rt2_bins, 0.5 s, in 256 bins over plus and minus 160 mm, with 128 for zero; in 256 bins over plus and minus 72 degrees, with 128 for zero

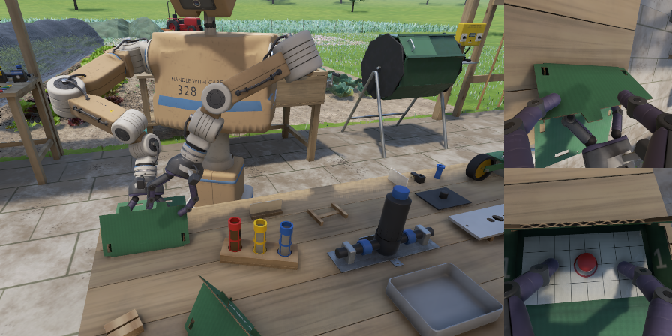R 450 -74 19, 55 18 -81, 31 -95 0, 70, tips 0 -43 145, 0 43 145. L 459 -2 109, 29 -41 -87, 49 -71 50, 67, tips 0 43 145, 0 -41 145. Base. Camera 1040 313 553, -87 -15 -46, -17 99 1

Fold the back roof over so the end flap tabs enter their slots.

0 121 126 141 128 128 128 112 128 129 128 128 128 128 134 124 120 130 129 117 114 128 128 128 128 127 129 128 128 128
